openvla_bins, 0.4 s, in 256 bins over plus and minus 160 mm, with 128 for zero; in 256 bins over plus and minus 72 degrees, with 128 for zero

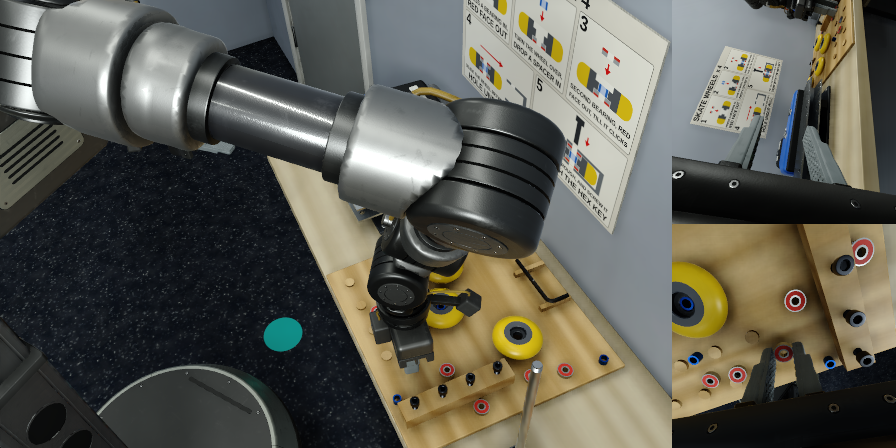R 105 192 929, 13 66 74, 19 72 -67, 21. L -201 -156 1145, 91 23 -36, 13 66 74, 46. Camera 1605, -13 -66 -74

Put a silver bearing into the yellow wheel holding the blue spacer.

157 74 142 128 128 128 0 128 128 128 128 128 128 106
